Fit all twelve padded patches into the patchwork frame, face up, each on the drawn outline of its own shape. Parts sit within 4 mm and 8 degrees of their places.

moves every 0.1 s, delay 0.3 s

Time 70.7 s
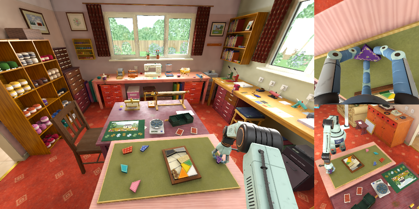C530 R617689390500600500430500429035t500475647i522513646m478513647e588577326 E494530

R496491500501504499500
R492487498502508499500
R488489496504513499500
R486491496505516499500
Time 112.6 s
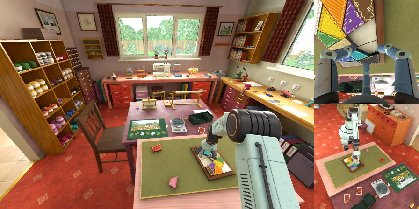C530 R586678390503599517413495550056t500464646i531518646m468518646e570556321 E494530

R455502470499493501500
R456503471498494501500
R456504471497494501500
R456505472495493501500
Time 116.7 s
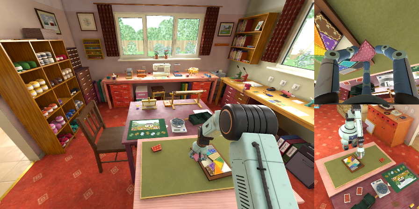C530 R573676387502599513436491576043t500470647i526515647m476514646e563552319 E494530

R508513506
R502509502499501500500
hold
R500501500
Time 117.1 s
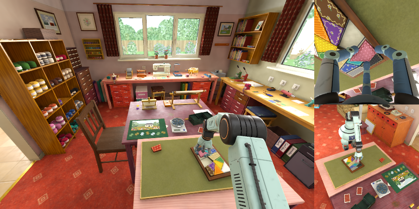C530 R584680395499600501449499586043t500470647i526515647m476514646e570566327 E494530

hold
hold
R501501502500501500500
R501503502
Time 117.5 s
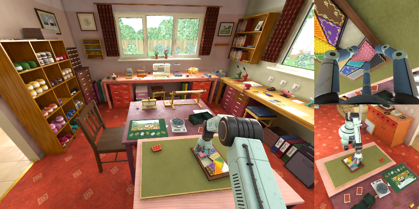C530 R585682396499600500450500586043t500470647i526515647m476514646e570569328 E494530

R501503502
R500503501
R500504500i495498498m503497499
R500504499
R500503500499501500500
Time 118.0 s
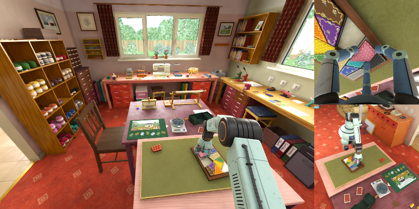C530 R585683397499600500450500587043t500470647i526515647m476514646e570570328 E494530

R500503500
hold
hold
Rt500503499i498498499m503498499
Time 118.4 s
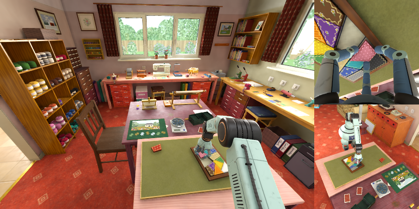C530 R585685397499600499451500587043t500470647i526515646m475514647e571571329 E494530

Rt500501500i499499500m501499500
Rt500499500i501501500m499500500
Rt500497500i503502500m497502500
Rt500495500i504503500m495503500
Rt500488500i510506500m486508500
Rt500490500m487508500
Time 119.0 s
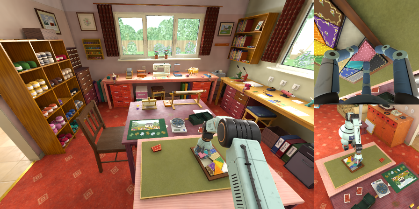C530 R585685397499600499451501587045t500468647i527516647m474514647e571572329 E494530

Rm489507500
Ri503501500m493505500
hold
R500499500
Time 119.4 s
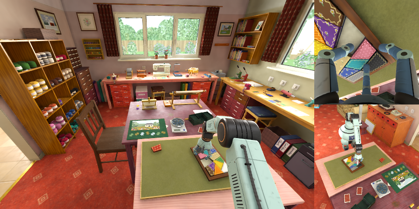C530 R585685397499600499451501587068t500457647i536521647m463521647e571572329 E494530

R497494501502498500500m499501500
R492488502504496500500m502498500
R484488502508493499500m504497500
R478490504512490497500
